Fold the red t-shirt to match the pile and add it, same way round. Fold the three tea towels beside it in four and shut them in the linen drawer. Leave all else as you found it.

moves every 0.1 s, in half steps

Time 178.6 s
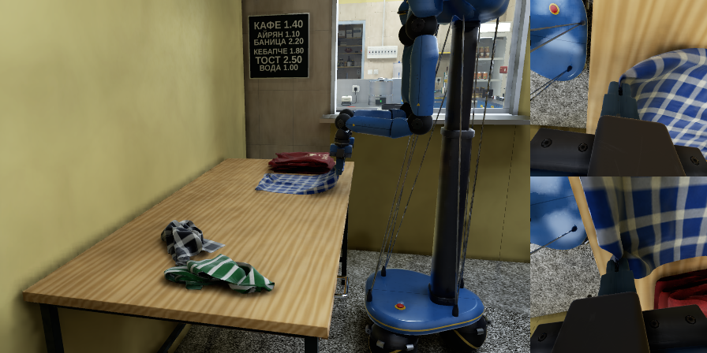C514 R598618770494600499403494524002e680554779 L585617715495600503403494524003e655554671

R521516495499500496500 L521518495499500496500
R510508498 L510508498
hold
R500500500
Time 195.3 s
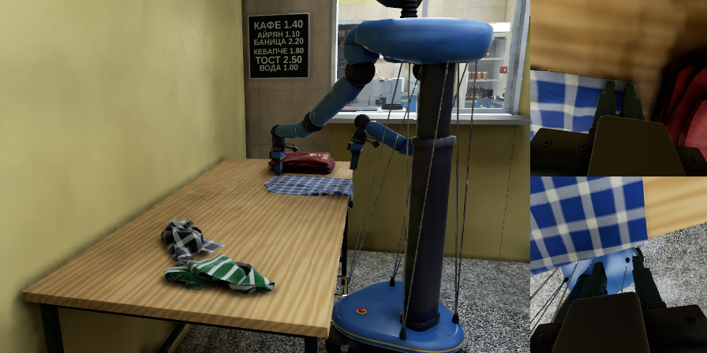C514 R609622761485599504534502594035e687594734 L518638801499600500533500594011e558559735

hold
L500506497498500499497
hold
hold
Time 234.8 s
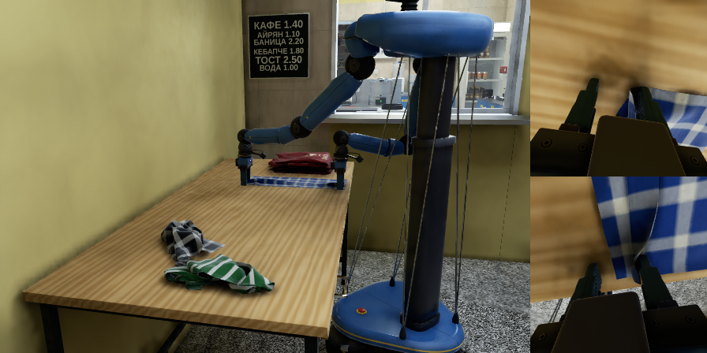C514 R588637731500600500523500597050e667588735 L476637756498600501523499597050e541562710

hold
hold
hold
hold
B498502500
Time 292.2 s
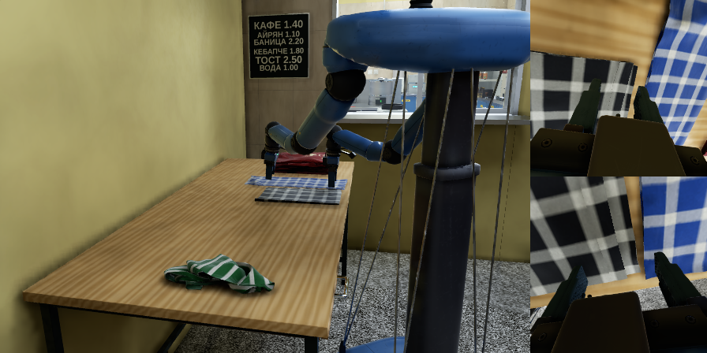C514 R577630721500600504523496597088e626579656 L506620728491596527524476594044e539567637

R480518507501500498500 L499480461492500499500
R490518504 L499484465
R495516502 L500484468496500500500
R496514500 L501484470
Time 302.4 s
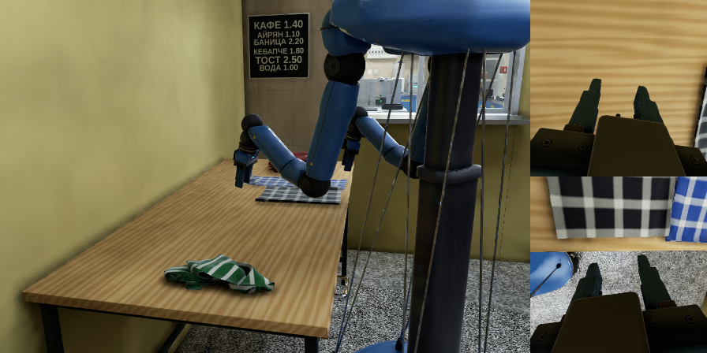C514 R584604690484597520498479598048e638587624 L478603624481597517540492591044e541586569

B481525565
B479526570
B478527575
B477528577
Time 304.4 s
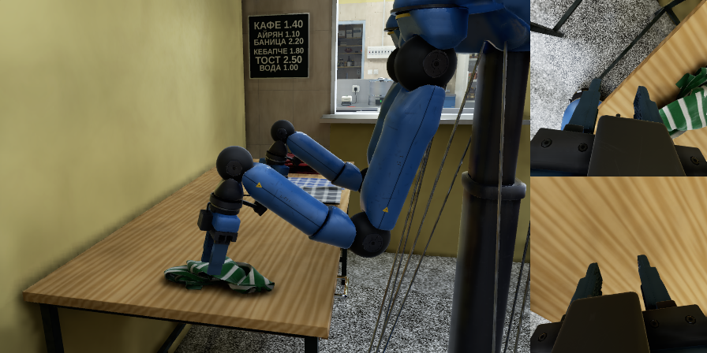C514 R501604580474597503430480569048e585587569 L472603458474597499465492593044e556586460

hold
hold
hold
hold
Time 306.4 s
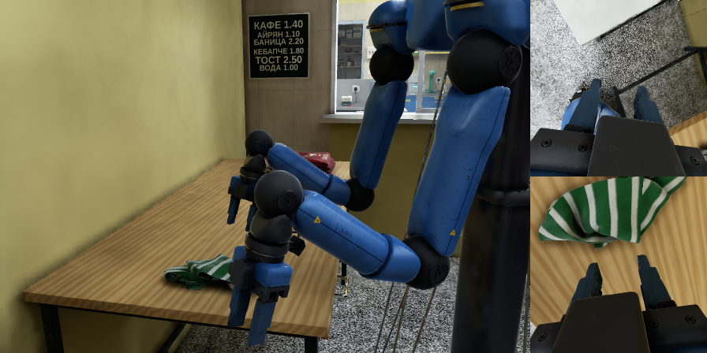C514 R484604522475597495413480544048e567587537 L493603398476597491438492578044e573586426

hold
R497498494502496500497 B500500500
R491500493502488498500
R483500493504480496500
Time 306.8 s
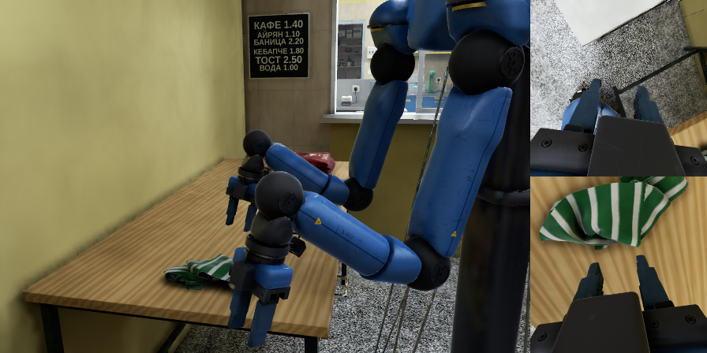C514 R482604521476597495410480538045e565587537 L493603397475597491438491578044e573586426

R475502490506472497500
R473502486506468497500
R473502482506466496500
R473502482508466497500
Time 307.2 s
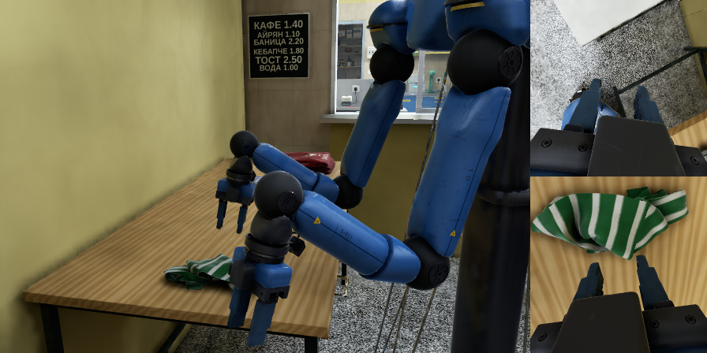C514 R476605518480598494403481514045e558584536 L493603397476597491438491578044e573586426

R475504484508466497500
R475504486506466496500
R475504486506466497500
R479506484508466497500
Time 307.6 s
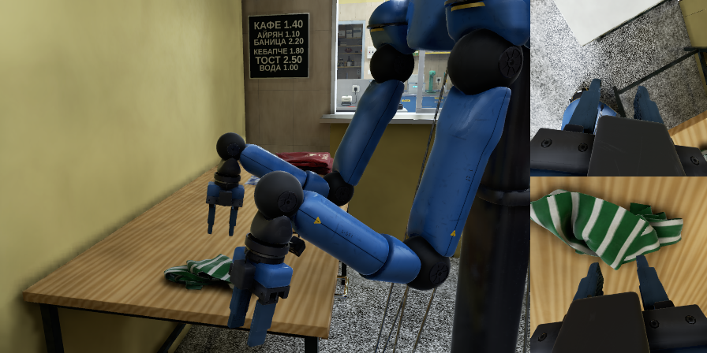C514 R471606514485599495402484487045e551582533 L493603397476597491438492578044e573586426

R481506484508466497500
R481506484506466495500
R481506484504466494500
R481508486502466494500
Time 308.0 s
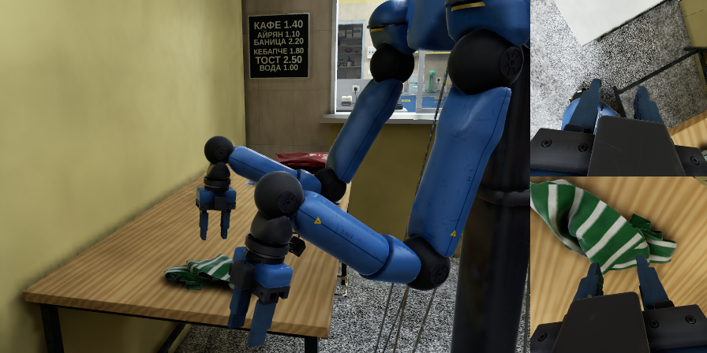C514 R466608511490599497409489461045e545578531 L493603397476597491438491578044e573586426

R481512486502466494500
R483514487504466494500
R485514487504466496500
R487514487502466496500
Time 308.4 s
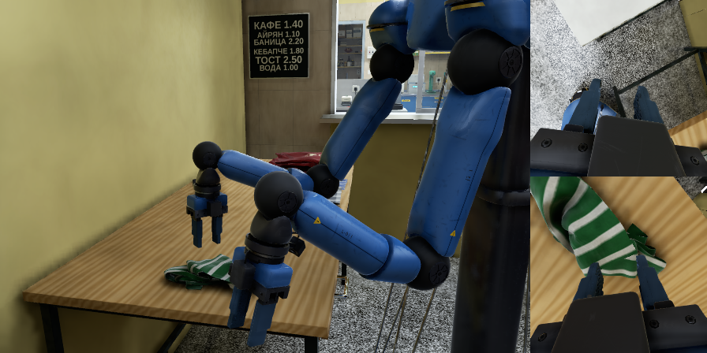C514 R463611508495600498422495438045e540575529 L493603397476597491438491578044e573586426

R487516485502466494500
R487516487504468494500
R489516489504470496500
R493512491502478496500
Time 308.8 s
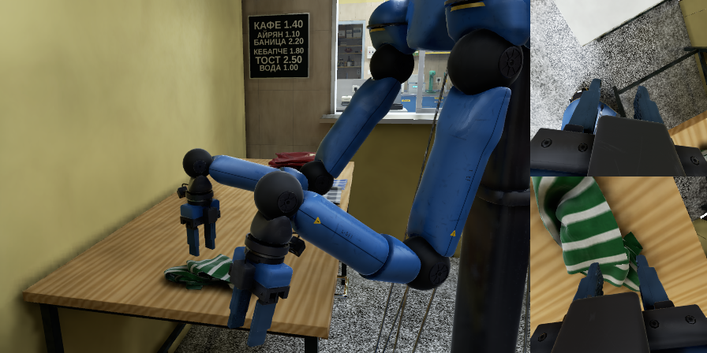C514 R460615505500600500439499421045e536572527 L493603397476597491438491578044e573586426

R496506494500486498500
R498502498
R500500500500498500500
hold
R500500500
R500500500500500500493
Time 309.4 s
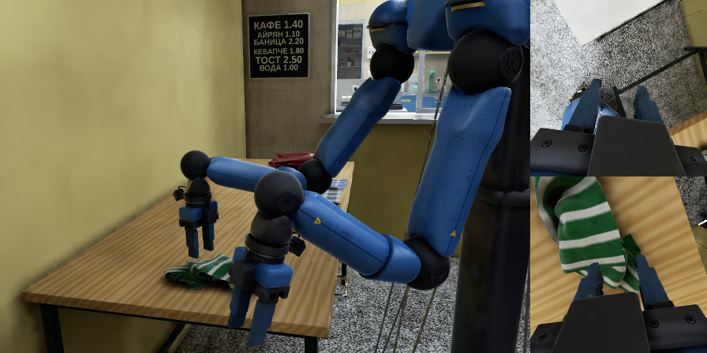C514 R460615505500600500442500418045e535571526 L493603397476597491438491578044e573586426

R500506502
R500512504
R502522506500498500500
R501530508500496500500
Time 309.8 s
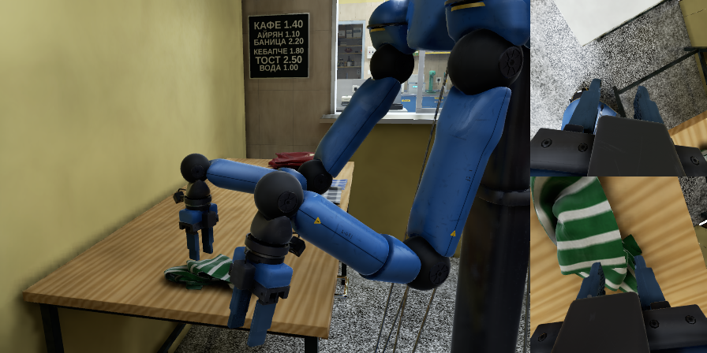C514 R459618505500600500443500418038e535572527 L493603397476597491438491578044e573586426

R502532506500496500500
R500530502500496500500
R500526500
R500522500
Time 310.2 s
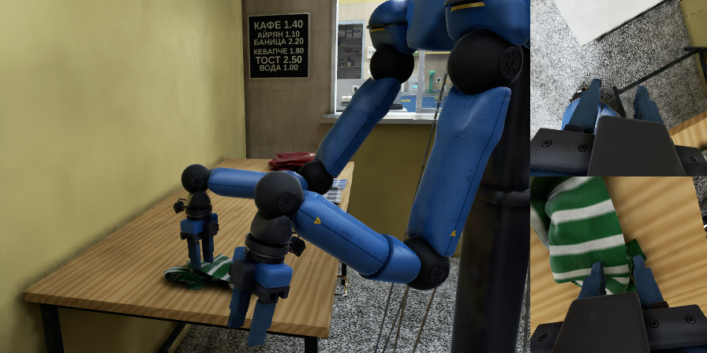C514 R459625506501600500445500416038e536572527 L493603397476597491438491578044e573586426

R502516500
R502508500
R500502500
R500500500
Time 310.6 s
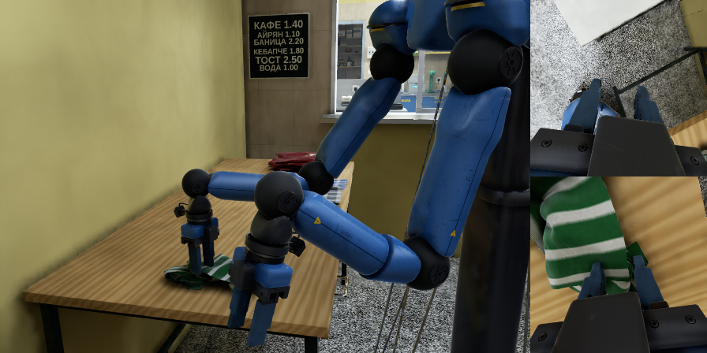C514 R460627506501600500445500416038e536572527 L493603397476597491438491578044e573586426

hold
hold
R500500500500500502497
hold
R500498500500500500500
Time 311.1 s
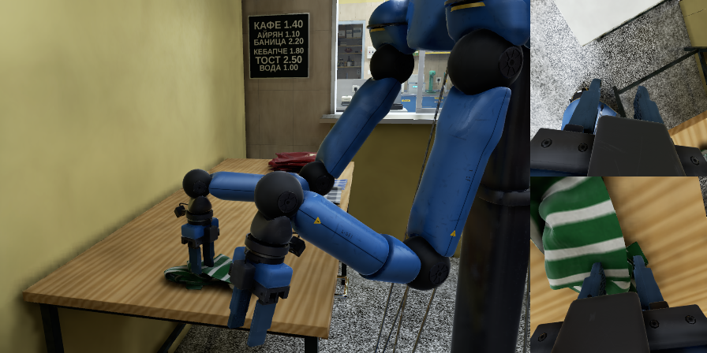C514 R460627506500600500445500416038e537573527 L493603397476597491438491578044e573586426

R500498500
hold
R500500500500500500497
hold
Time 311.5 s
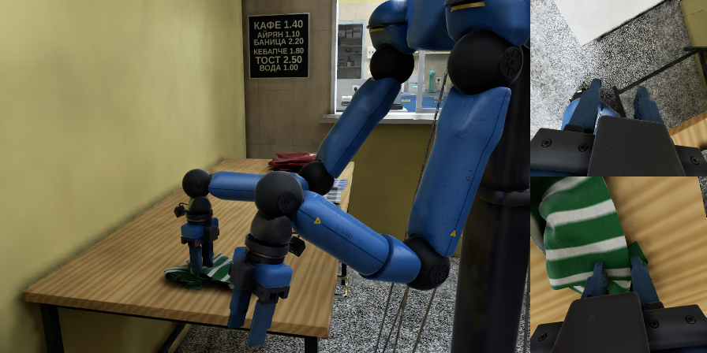C514 R459627506500600500445500416032e536572527 L493603397476597491438491578044e573586426

R500498500500500500497
hold
R500500500500500500497
hold
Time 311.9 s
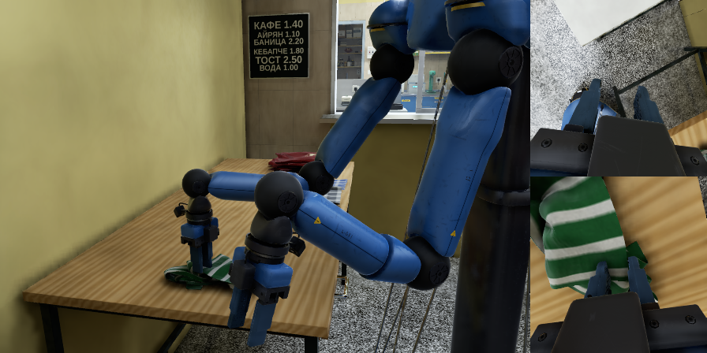C514 R459627506500600500445500416026e536572527 L493603397476597491438491578044e573586426

R502500500500500500497
hold
R500500500500500500497
hold
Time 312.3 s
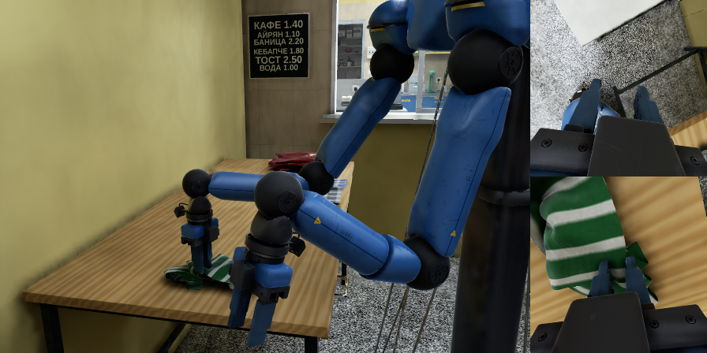C514 R459627506500600500445500416020e536572527 L493603397476597491438491578044e573586426

R500498500500500500497
hold
hold
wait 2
R500500500500500500497
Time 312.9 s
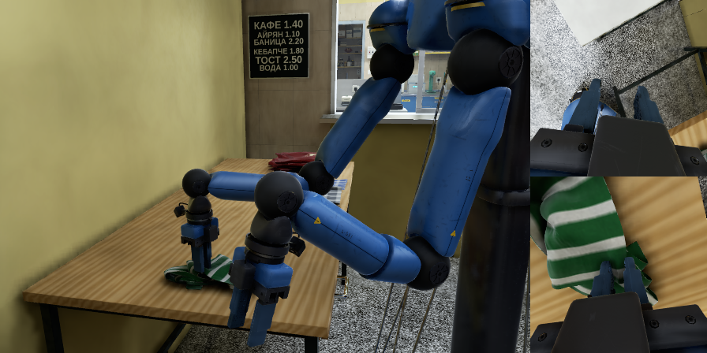C514 R460627506500600500445500416017e536572527 L493603397476597491438491578044e573586426

hold
R500500500500500500497
hold
R500498500500500500497
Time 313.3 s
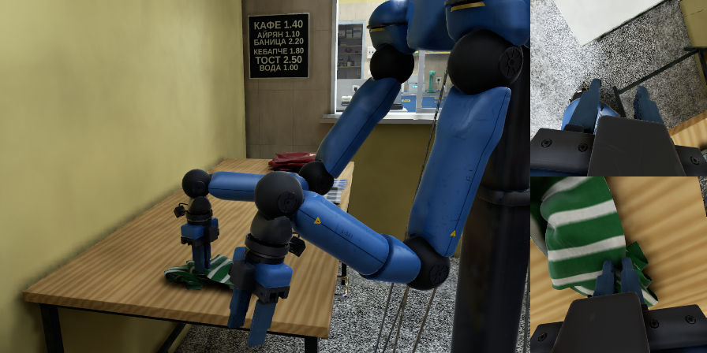C514 R459627506500600500445500416011e536572527 L493603397476597491438491578044e573586426

hold
R502500500500500500497
R502500500
hold
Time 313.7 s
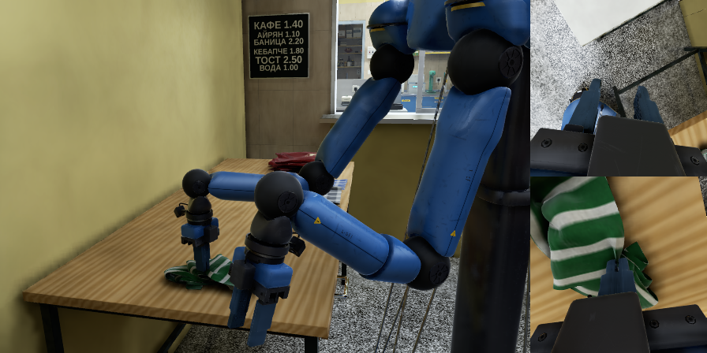C514 R460627506500600500445500416002e536572527 L493603397476597491438491578044e573586426

hold
hold
R500500500500500500507
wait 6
R502480502500506502492
R504462506500510504500
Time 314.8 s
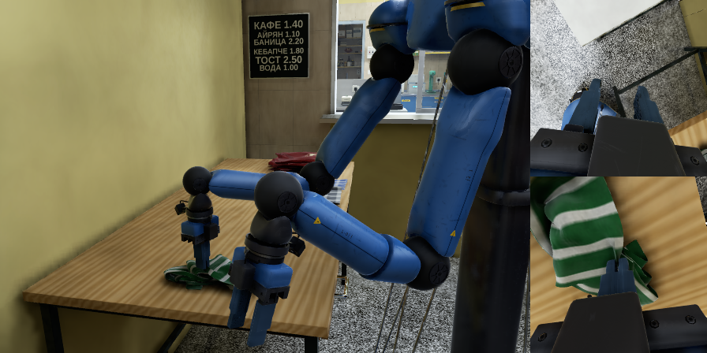C514 R460624506499600500443499418002e537573527 L493603397476597491438491578044e573586426

R505454506500512502500
R505456506498512502500
R504456506498512502500
R504460506500512502500
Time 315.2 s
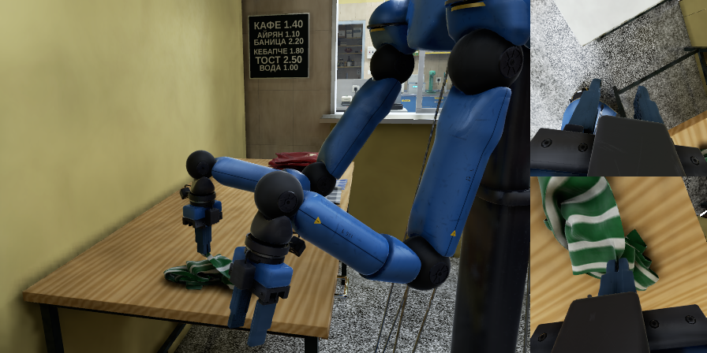C514 R461615508497600499436497424002e538574528 L493603397476597491438491578044e573586426

R502476504
R502492500
hold
hold
B500499499
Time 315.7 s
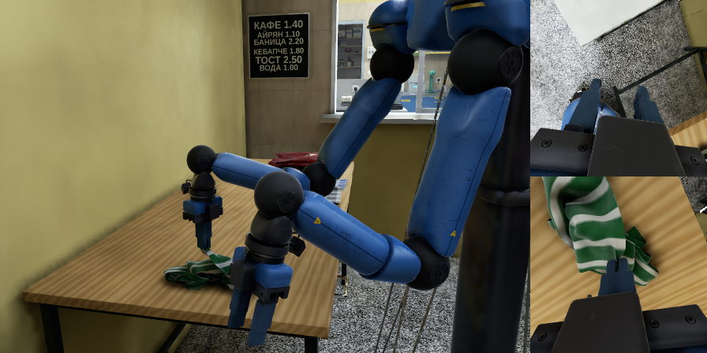C514 R461613508497600499434497425002e538573528 L493603397476597491438491578044e573586426

B500493493
B500481482
B500467469
B500455459
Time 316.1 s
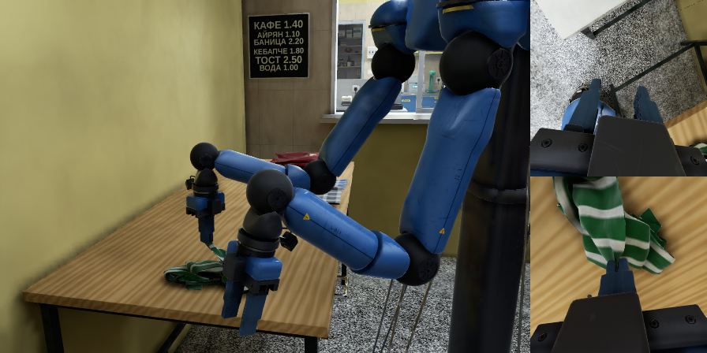C514 R462612522497600501430498428002e539573539 L488603409475597493442491581044e569586435

B499447451
B499443447
B498444447
B498449452
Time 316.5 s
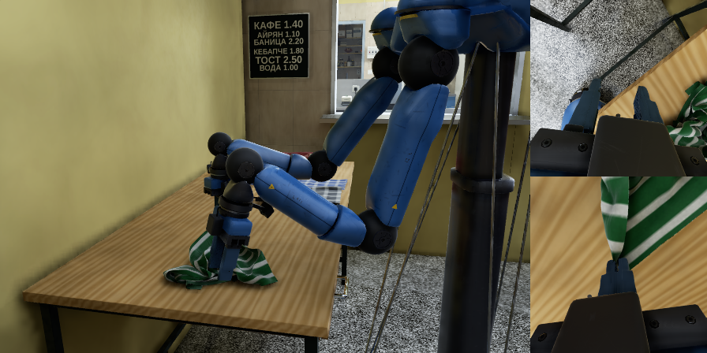C514 R468613572497600499420497440002e547573575 L476603457474597496456492589044e560586467

B499457458
B500467467
B500479479
B500491491
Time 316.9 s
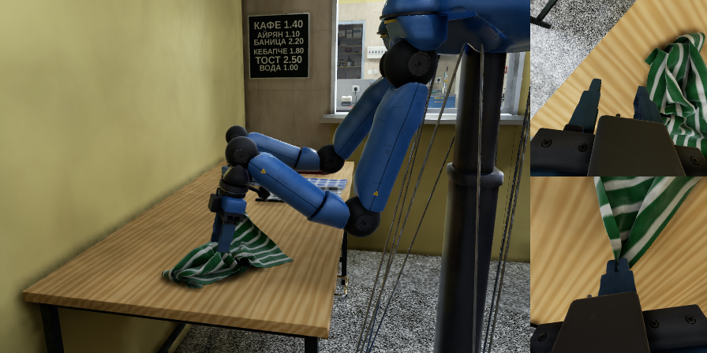C514 R477613602497600500414497449002e556574597 L474602487474597498465492593044e558586488

hold
hold
hold
hold
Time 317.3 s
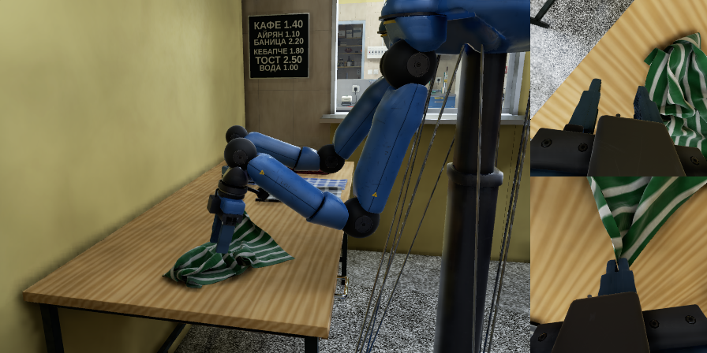C514 R477613601497600501414498449002e556573597 L473603485474597499465491593044e558586488

hold
B500500500
hold
hold
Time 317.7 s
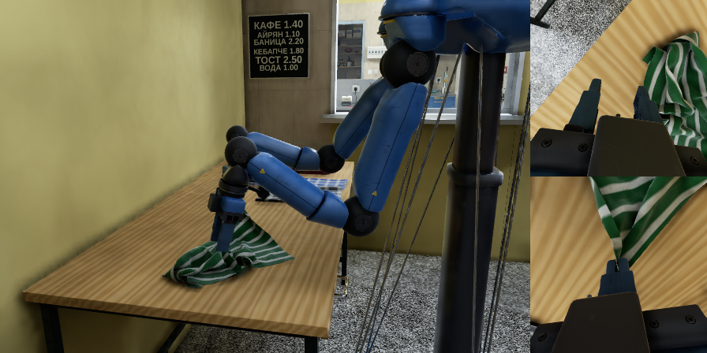C514 R477613602497600500414497449002e556573597 L473603487474597499465492593044e558586488

hold
hold
hold
hold
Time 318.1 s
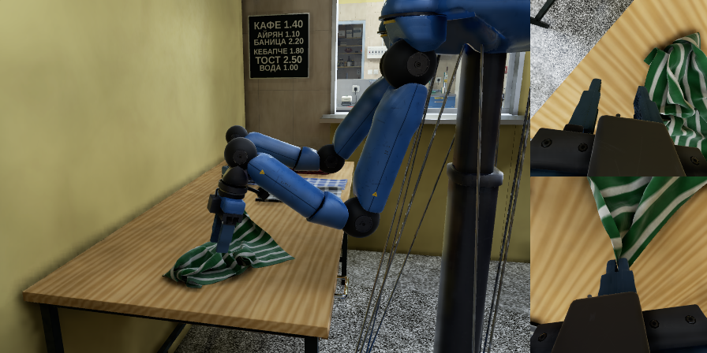C514 R477613601497600500414497449002e556573597 L473603486474597499465491593044e558586488

hold
hold
L508500506500504500500
L515500521500512498500
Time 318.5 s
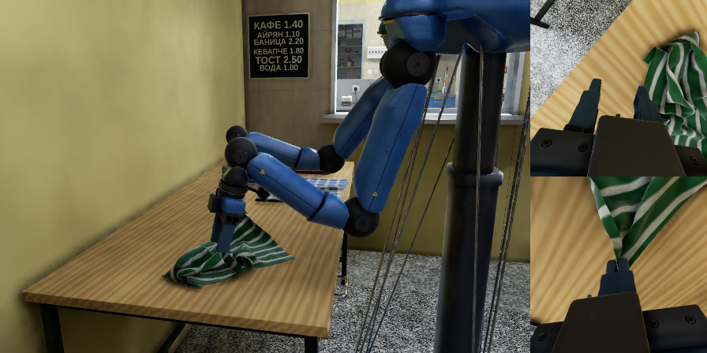C514 R477613601497600500414497449002e556573597 L474603487474597499466492594044e558586489

L528500539497522497500
L539500550495528495500
L543504558495532495500
L540508554497532495500
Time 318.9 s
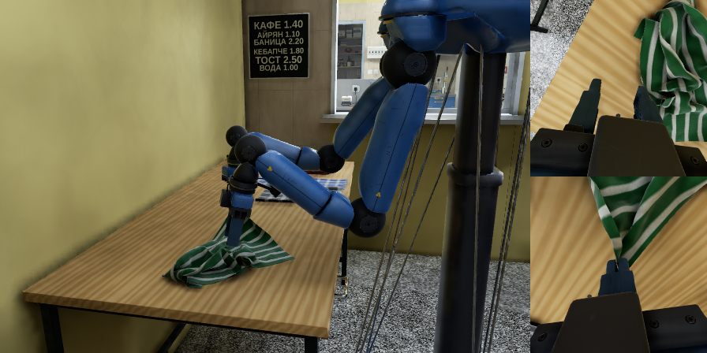C514 R477613602497600500414497449002e556573597 L481603497477597501486495599044e563587491

L524506533499522496500
hold
hold
hold
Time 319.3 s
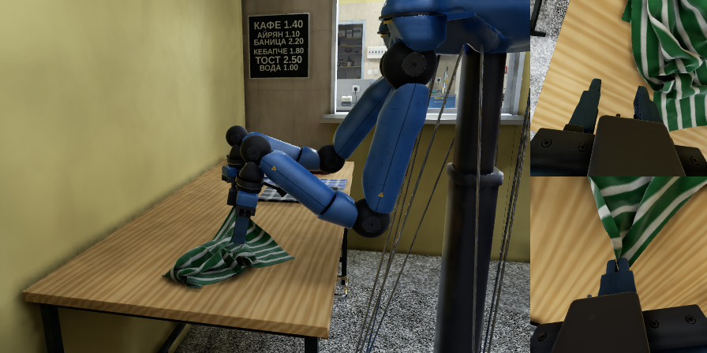C514 R477613602497600500414497449002e556573597 L484604501479598503495496600044e565588491

hold
hold
L508502508500504500503
L515504519498512500500
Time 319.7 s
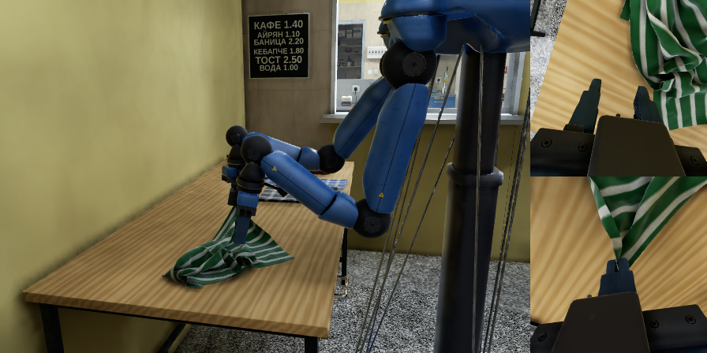C514 R477613602497600500414497449002e556573597 L485605503479598503498496600044e565588491

L524506533496522501500
L534508545496530499500
L541514552495536497500
L541516552496538499500
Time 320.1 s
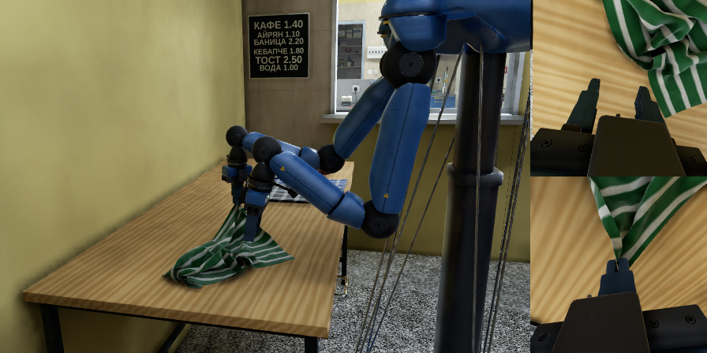C514 R477613602497600500414497449002e556573597 L493607513481598504521500598047e571589492

L539516550498538499500
L536518549497536497500
L536520547495536497500
L533520543496538499500
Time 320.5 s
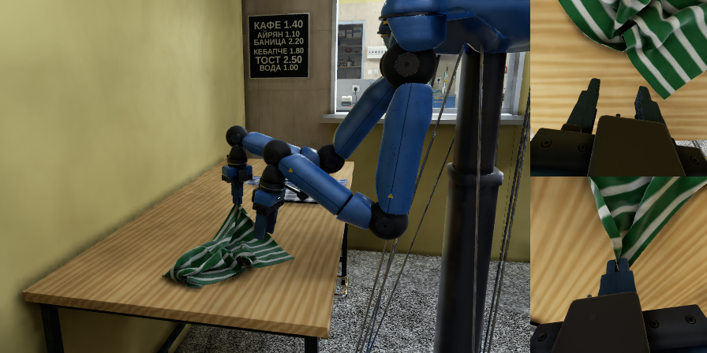C514 R477613602497600500414497449002e556573597 L501611523483598506548503588047e576589492

L531522542498538499500
L530522540498536499500
L530522538495534497500
L527524537495530495500
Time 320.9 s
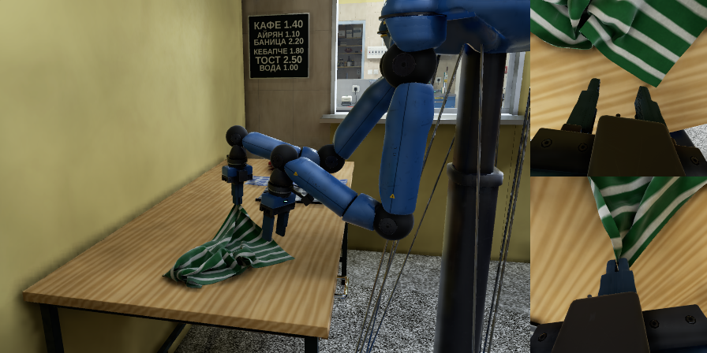C514 R477613602497600500414497449002e556573597 L508616532487599507570504571047e579589491

L525528535494526493500
L524530533494524491500
L524532531494524491500
L523532529494524493500
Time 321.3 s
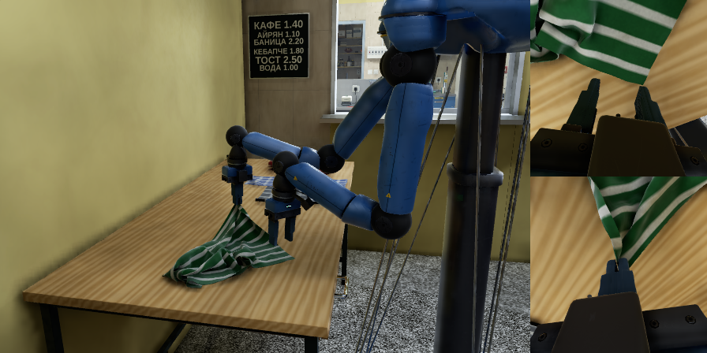C514 R477613602497600500414497449002e556573597 L513623539494600503582503556047e578589492

L521532526494524493500
L518530522494522493500
L512524518495516495500
L507516511497510497500
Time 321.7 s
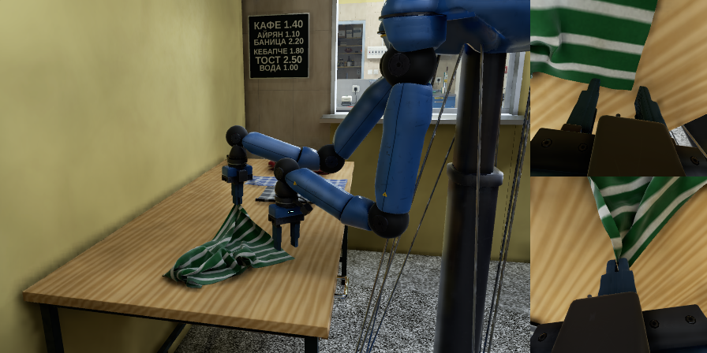C514 R477613602497600500414497449002e556573597 L516630544498600499590502544047e577589494

L503506505
L502500501500502500500
hold
hold
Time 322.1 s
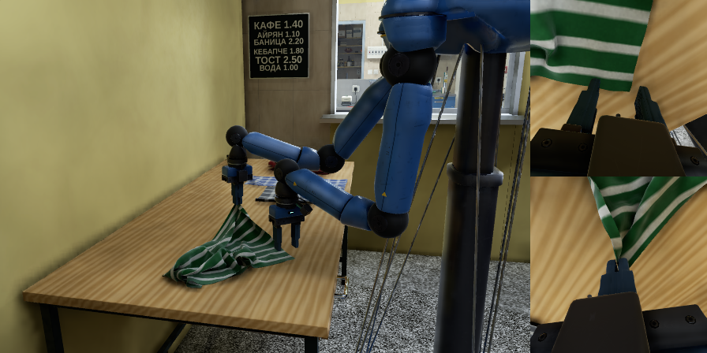C514 R477613602497600500414497449002e556573597 L517630544499600499591501542047e577589494

L500506500
L498514500500498500500
L500522498
L500528498500498500500
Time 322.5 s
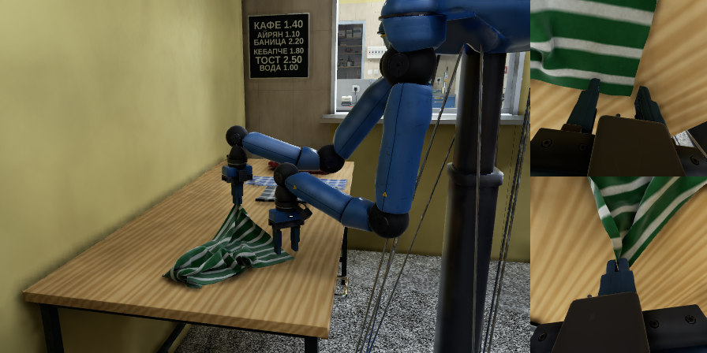C514 R477613602497600500414497449002e556573597 L516634544499600499590501543047e577589494

L500528500502496500500
L500524500
L502516500
L500508500
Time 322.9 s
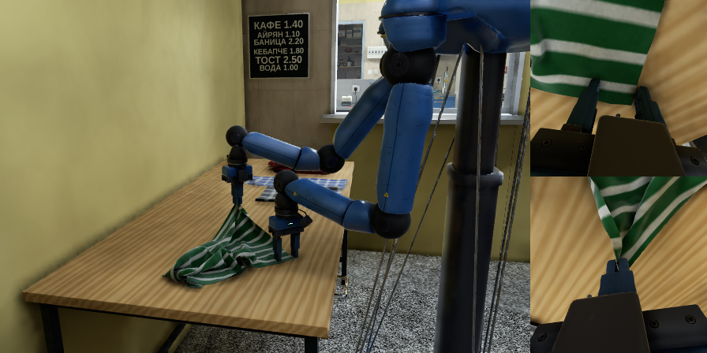C514 R477613602497600500414497449002e556573597 L516638544499600500589501545047e578589493

L500504500
hold
L500504500500500498500
hold
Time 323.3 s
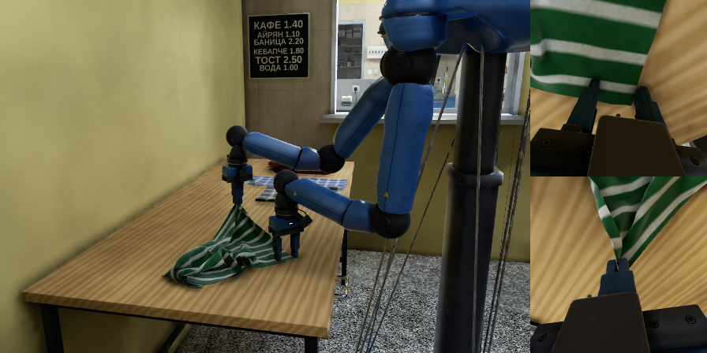C514 R477613602497600500414497449002e556573597 L516638544499600500589501545047e578589493

L500504500500500500497
hold
hold
hold
